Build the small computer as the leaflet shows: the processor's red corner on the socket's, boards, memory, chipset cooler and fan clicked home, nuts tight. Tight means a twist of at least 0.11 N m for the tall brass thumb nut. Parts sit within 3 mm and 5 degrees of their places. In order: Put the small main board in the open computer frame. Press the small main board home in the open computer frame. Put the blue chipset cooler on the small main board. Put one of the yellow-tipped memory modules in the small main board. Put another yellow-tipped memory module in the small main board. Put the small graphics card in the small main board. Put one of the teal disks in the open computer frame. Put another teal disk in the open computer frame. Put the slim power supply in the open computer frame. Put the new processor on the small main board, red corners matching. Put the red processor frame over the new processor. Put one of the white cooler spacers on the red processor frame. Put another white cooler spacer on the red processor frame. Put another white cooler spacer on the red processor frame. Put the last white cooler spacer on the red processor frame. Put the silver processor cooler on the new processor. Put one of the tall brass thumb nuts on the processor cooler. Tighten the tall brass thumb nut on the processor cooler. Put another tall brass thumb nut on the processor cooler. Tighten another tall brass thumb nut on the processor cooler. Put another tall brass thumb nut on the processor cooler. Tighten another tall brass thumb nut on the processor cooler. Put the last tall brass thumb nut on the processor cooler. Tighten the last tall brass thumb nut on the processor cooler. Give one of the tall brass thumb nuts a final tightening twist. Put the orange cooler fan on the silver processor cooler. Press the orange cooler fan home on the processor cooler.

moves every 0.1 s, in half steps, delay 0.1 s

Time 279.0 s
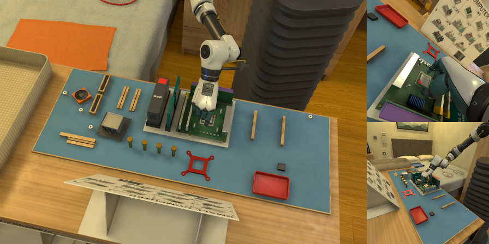C556 R538760433502600499479500402029t515517625i515578626m506544571r490540564l479539557e527709537

R502446499m500500503
R502456499t500501500
R504472498r500500501
R504482498
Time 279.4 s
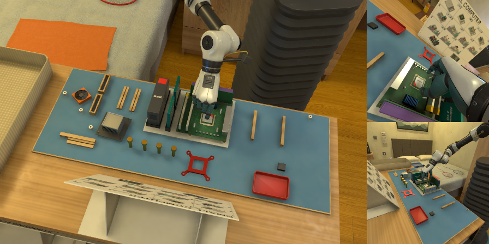C556 R538752433502600499479500402028t515517625i515577626m506544574r490540565l478539559e519699535

R504488498
hold
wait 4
Rt500506500i500494500
hold
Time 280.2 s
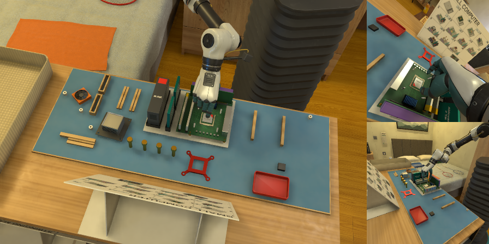C556 R538751433502600499480500402028t515517625i515577626m506544574r490540566l478539559e518698535

Ri500494500
Rt500505500i500494500
Rt500505500i500494500
Rt500505500i500493500
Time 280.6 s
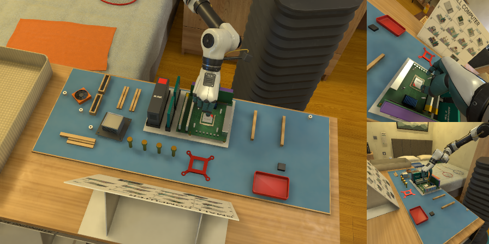C556 R538751433502600499480500402017t515524625i515569626m506544574r490540566l478539559e518698535

Rt500506500i501493500
Rt500506500i501493500
Rt500505500i501493500
Rt500506500i501493500
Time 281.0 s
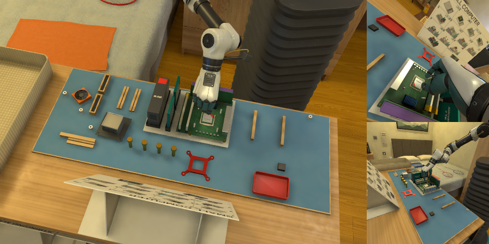C556 R538751433502600499480500402006t515531625i516560626m506544574r490540566l478539559e518698535

Rt500506500i501493500
Rt500506499i501493499
Rt500506499
Rt500506499
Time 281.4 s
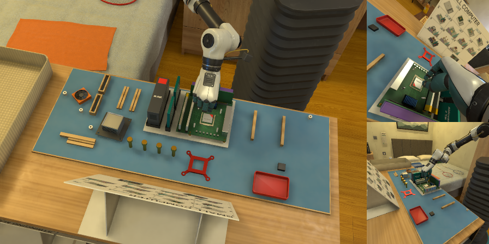C556 R538751433502600499480500402000t515538625i517552626m506544574r490540566l478539559e518698535

R503508501t500504500i500499500
R503524501501500502500t500502499i500496499
R503538501t500504498i501493498m500500498r500501498l501500498
R502542499502498504500t500505498m500500497r500500497
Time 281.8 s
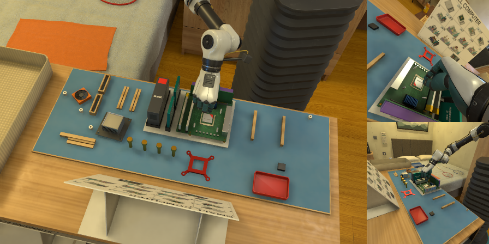C556 R538754433502600500479500402000t515540625i517552626m506544574r490540566l478539559e523704536

R503538501m500500497r500500497l501500497
R503526501m500500497r500500497l500501498
R503512501m500500497r500501498
R502502499t501505499i501496499r500501498l500501499
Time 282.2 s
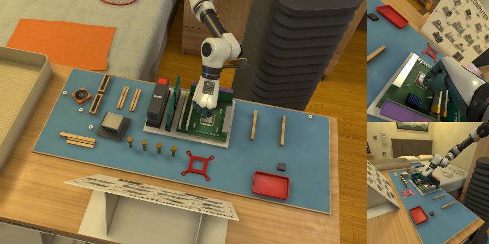C556 R538761434500600501480501402000t515539624i517550625m506544570r490540562l479540556e528710537

hold
hold
hold
R502500499t500504498
R502502499i500497499
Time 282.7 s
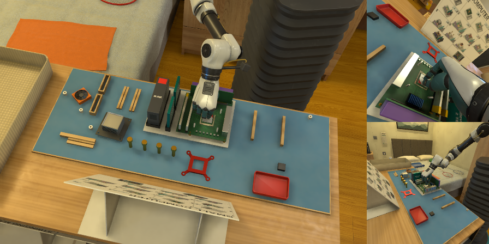C556 R538762434500600500480500402000t515540625i518551625m506544568r490541561l479540555e528710537

R502504499
R504504498
R502498499
Rt501506498i501496498m500500499l500500499
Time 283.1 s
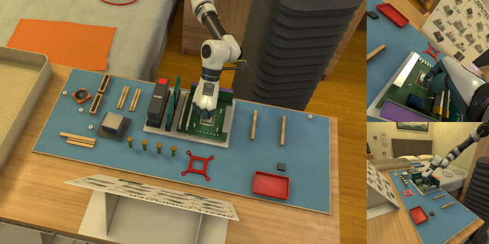C556 R538762434500600500480500402000t515539624i517550625m506544568r490541561l479540555e529711537

Rr500501499
Rm500500499
Rt500505498i500499499
hold
Rt500505498
Rt500504499i500500499m500500501r500499500
Rl500500501
Ri500501500
hold
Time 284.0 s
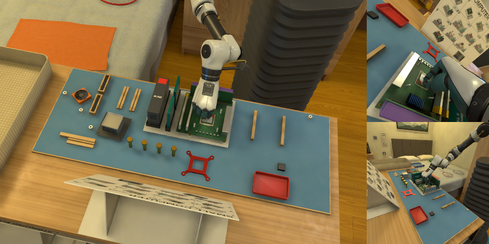C556 R538762433500600500480500402000t514538624i518549625m506544568r490541560l478540555e529711537

R504500498t500504498
Rl501500500
R501500497
hold
hold
